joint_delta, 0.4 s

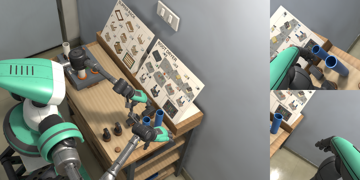R joints 57 105 -21 115 100 -74 20, 431 -412 1105, 0 0 -100, 100 0 0, 96, tips 15 -12 123, 21 106 124, 4 106 125, -13 107 122, -28 104 102. L joints 103 3 -80 85 59 -83 61, 514 -161 1000, 0 1 -100, -94 35 0, 67, tips 15 -5 124, 24 -88 125, 6 -88 125, -10 -40 66, -22 -39 60. Torso joints 202. Base. Camera -104 -943 2378, 38 51 -77, 84 -54 5

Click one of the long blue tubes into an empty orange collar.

R498498500501498500501500 L503411447365504572495501t500500500i500500500m500500500r500500500l500500500 T501 B500500500
